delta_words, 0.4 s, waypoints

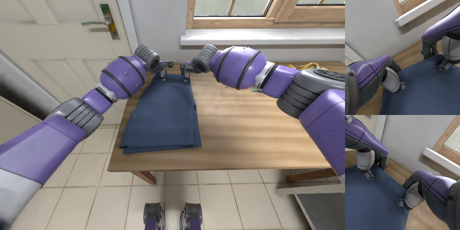R 62 396 517, -15 98 9, -14 -11 98, 15, tips 16 35 123, 21 63 124, 4 65 125, -12 64 122. L -45 398 522, 14 99 7, -3 8 -100, 5, tips 17 -42 120, 21 -60 123, 4 -65 123, -12 -64 122. Base. Head 0 54. Camera 1214, 0 81 58, 100 0 0

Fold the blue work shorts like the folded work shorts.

R right 1 down 4 near 3 tipaway 1 close 15t502523491i499487496m500492498r500496500 L left 1 down 2 near 3 tipaway 1 close 5t501484494i500511496m500507499r500504500 B500500500
